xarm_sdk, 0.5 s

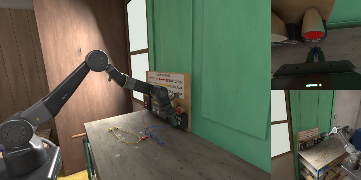R 819 -3 69, 43 5 -90, 11 -99 -1, 13. Base. Camera 354 -707 450, 31 93 -20, 94 -33 -7
arm.set_servo_cartesian([819.5, -2.9, 68.7, -179.6, -26.0, 6.0])
arm.set_gripper_position(98)
base.move(0.0, 0.0, 0.0)

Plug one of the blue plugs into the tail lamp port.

arm.set_servo_cartesian([832.2, -3.0, 68.9, -180.0, -25.7, 6.7])
arm.set_gripper_position(0)
base.move(-0.1, 0.0, 0.0)
